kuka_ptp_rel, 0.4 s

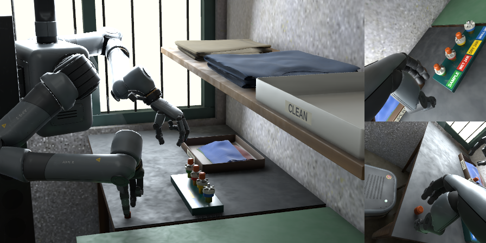R joints -61 4 41 135 -101 94 84, 136 -321 35, 0 -2 -100, 52 85 -2, 46, tips 16 16 124, 26 78 124, 6 78 124, -13 40 66. L joints 88 39 -95 132 40 -62 86, 385 -123 127, -1 0 -100, -74 67 0, 40, tips 17 -18 123, 26 -75 124, 6 -74 124, -13 -40 66. Torso joints 566. Base. Camera -443 -1588 633, 49 83 -26, 86 -51 -1

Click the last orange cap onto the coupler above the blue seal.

R: PTP_REL {A1 0.05, A2 -0.03, A3 -0.23, A4 -0.15, A5 -0.23, A6 -0.15, A7 -0.11}
R: GRIP(45.5)
L: PTP_REL {A1 -2.21, A2 12.28, A3 -1.35, A4 6.27, A5 -1.78, A6 0.78, A7 -0.08}
L: GRIP(39.9)
